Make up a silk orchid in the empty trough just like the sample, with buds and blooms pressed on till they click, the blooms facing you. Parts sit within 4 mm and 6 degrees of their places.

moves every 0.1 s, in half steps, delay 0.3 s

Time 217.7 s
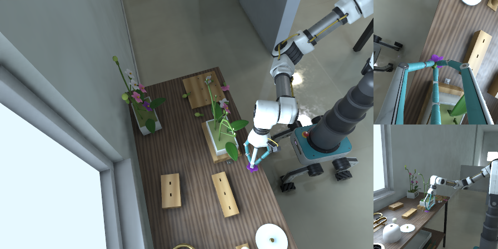C561 R546755335495595469400493494009t500489699i509505700m490506699e590705438

R502512498
hold
hold
hold
hold
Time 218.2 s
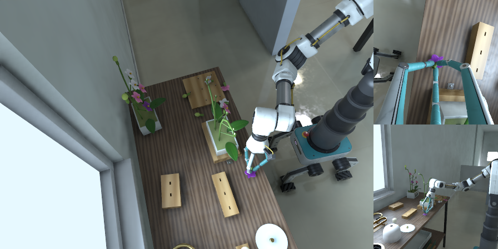C561 R545762332494594467400495506009t500489699i509505700m490506699e593708436

Rt500502499i499499499m502498499
Rt500499500i500500501m500500501
Ri501501500m499500500
Rt500498500i502501500m498501500
Rt500498500i502501499m498501499
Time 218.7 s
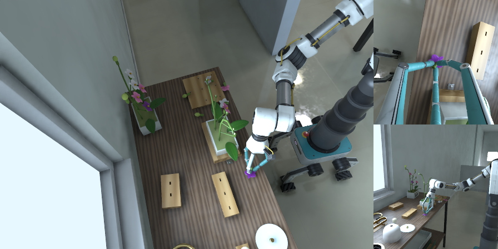C561 R545762332493594467400495506009t500489699i509505699m490506699e593708436

Rt500497500i503502500m497501500
Rt500496500i506503500m496502500
Ri505503500m497502500
Rt500498500
Rt500499500m500501500
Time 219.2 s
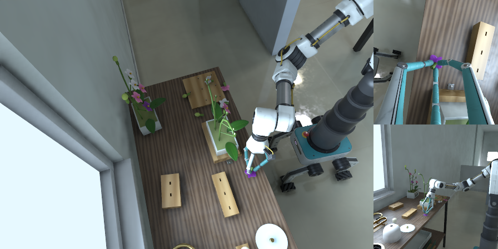C561 R545762332493594467400495506015t500485699i511506699m487507699e593708436

R505488505
R506466515
R509448523
R510436529
R510440527
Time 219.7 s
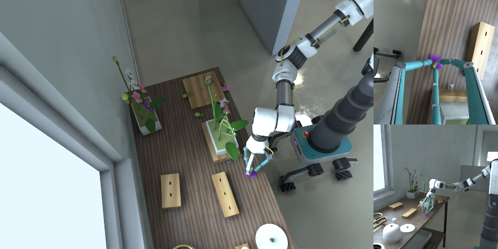C561 R545762332493594467400495506023t500482699i516509699m484509699e593708436

R507452521
R506468513
hold
R504490501
hold
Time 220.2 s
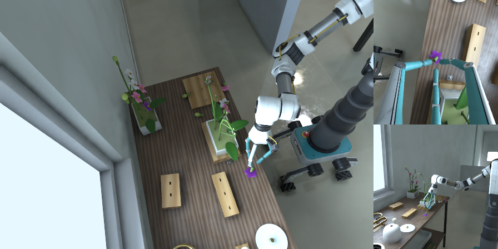C561 R547751337493594467400495506024t500482699i516509699m484509699e591707441

hold
hold
R507510505486498512500m499500500
R514520510469496525500m500500501
R521530517458494532500
